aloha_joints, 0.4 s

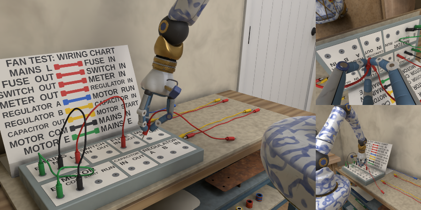R joints -13 34 8 112 22 27 -44, 478 214 141, 6 28 -96, 71 67 24, 8, tips 0 -11 145, 12 6 146, -10 4 144. Torso joints 591. Base. Camera -110 663 461, 73 -60 -34, -63 -77 0
[-0.234, 0.595, 0.136, 1.961, 0.381, 0.467, -0.765, 0.05, 0.000, -0.011, 0.145, 0.012, 0.006, 0.146, -0.010, 0.004, 0.144, 0.591, 0.000, 0.000, 0.000]

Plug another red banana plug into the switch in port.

[-0.821, 0.842, -0.204, 1.436, -0.022, 0.873, -0.225, 0.00, -0.001, 0.002, 0.137, -0.005, -0.004, 0.135, 0.006, -0.006, 0.134, 0.591, 0.000, 0.000, 0.000]
